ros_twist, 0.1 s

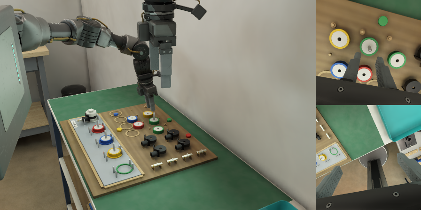R 457 -30 1308, 0 0 -100, 0 -100 0, 110. L 550 617 918, 16 3 -99, 25 -97 1, 30. Base. Camera 317 -689 1539, 18 89 -42, 98 -21 -1

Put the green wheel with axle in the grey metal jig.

right_twist: {linear: {x: 0.000, y: 0.000, z: 0.000}, angular: {x: 0.00, y: 0.00, z: 0.00}}
right_gripper: {position: 0.110}
left_twist: {linear: {x: 0.016, y: 0.010, z: -0.036}, angular: {x: 0.00, y: 0.00, z: 0.00}}
left_gripper: {position: 0.030}
cmd_vel: {linear: {x: 0.000, y: 0.000}, angular: {z: 0.00}}
